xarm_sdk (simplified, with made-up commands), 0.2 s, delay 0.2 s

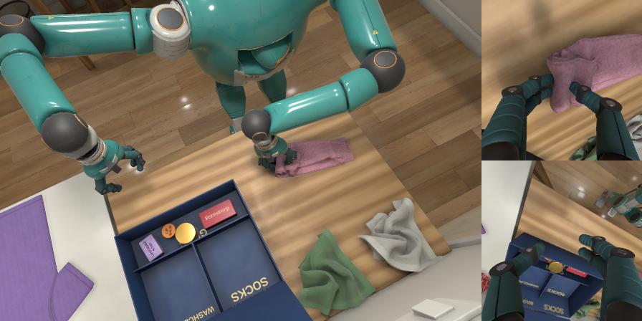R 370 -461 189, -1 1 -100, -58 82 1, 52, tips 0 -35 145, 12 34 147, -12 34 147. L 419 -64 23, 11 24 -96, 37 89 26, 23, tips 0 20 146, 12 -20 147, -12 -21 147. Base. Camera 719 -216 852, -39 5 -92, 34 94 -9
right.set_servo_cartesian([369.8, -460.7, 189.4, 179.5, 0.0, -144.8])
right.set_gripper_position(352)
right.move_thumb(0.0, -35.2, 145.4)
right.move_index(11.5, 34.0, 146.5)
right.move_middle(-11.5, 34.2, 146.6)
left.set_servo_cartesian([419.3, -63.6, 22.8, 164.7, 0.5, 157.1])
left.set_gripper_position(157)
left.move_thumb(0.0, 20.0, 145.9)
left.move_index(11.5, -19.6, 147.1)
left.move_middle(-11.5, -21.2, 146.8)
base.move(0.0, 0.0, 0.0)

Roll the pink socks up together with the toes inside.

right.set_servo_cartesian([370.2, -460.5, 189.5, 179.5, 0.0, -144.8])
right.move_thumb(0.0, -34.9, 145.3)
right.move_index(11.5, 33.8, 146.5)
right.move_middle(-11.5, 34.4, 146.5)
left.set_servo_cartesian([420.8, -59.2, 22.7, 160.6, 0.5, 157.0])
left.set_gripper_position(50)
left.move_thumb(0.0, 11.3, 145.5)
left.move_index(11.5, -10.4, 146.8)
left.move_middle(-11.5, -12.9, 146.4)
